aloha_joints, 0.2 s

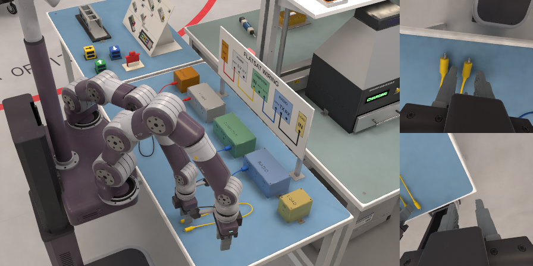R joints 50 18 19 107 -2 35 -35, 288 -466 190, -2 -1 -100, -23 -97 1, 32. L joints -62 56 16 77 0 31 -122, 278 -221 29, 0 0 -100, 5 100 0, 32. Torso joints 789. Base. Camera -146 -1153 1349, 34 66 -67, 90 -44 1
[-1.080, 0.973, 0.285, 1.344, 0.006, 0.536, -2.122, 0.34, 0.866, 0.319, 0.340, 1.875, -0.039, 0.613, -0.604, 0.34, 0.789, 0.000, 0.000, 0.000]

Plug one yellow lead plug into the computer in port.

[-1.082, 1.004, 0.293, 1.326, 0.008, 0.511, -2.121, 0.34, 0.866, 0.319, 0.340, 1.876, -0.039, 0.613, -0.604, 0.34, 0.789, 0.000, 0.000, 0.000]
